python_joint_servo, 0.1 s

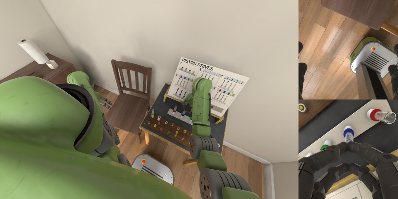R joints -19 26 13 71 126 141 88, 561 -35 126, -1 0 -100, 55 83 0, 0, tips 19 -6 146, 18 6 146, -18 6 147, -18 -6 147. L joints 60 -36 88 59 57 -143 117, 260 505 184, 0 0 -100, 51 -86 0, 126, tips 18 74 147, 18 -74 147, -18 -74 147, -18 74 147. Torso joints 756. Base. Camera 97 35 822, 48 26 -84, 47 -88 0
right.servo_j([-0.324, 0.447, 0.225, 1.231, 2.195, 2.454, 1.529])
right.gripper.move(0.000)
right.move_thumb(0.019, -0.006, 0.146)
right.move_index(0.018, 0.006, 0.146)
right.move_middle(-0.018, 0.006, 0.147)
right.move_ring(-0.018, -0.006, 0.147)
left.servo_j([1.048, -0.634, 1.538, 1.029, 0.990, -2.503, 2.041])
left.gripper.move(0.126)
left.move_thumb(0.018, 0.074, 0.147)
left.move_index(0.018, -0.074, 0.147)
left.move_middle(-0.018, -0.074, 0.147)
left.move_ring(-0.018, 0.074, 0.147)
torso.move(0.756)
base.move(0.000, 0.000, 0.000)

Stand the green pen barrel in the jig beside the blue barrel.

right.servo_j([-0.376, 0.429, 0.268, 1.243, 2.138, 2.523, 1.486])
right.gripper.move(0.021)
right.move_thumb(0.019, -0.020, 0.147)
right.move_index(0.018, 0.020, 0.147)
right.move_middle(-0.018, 0.020, 0.147)
right.move_ring(-0.018, -0.020, 0.147)
left.servo_j([1.050, -0.633, 1.535, 1.030, 0.989, -2.501, 2.039])
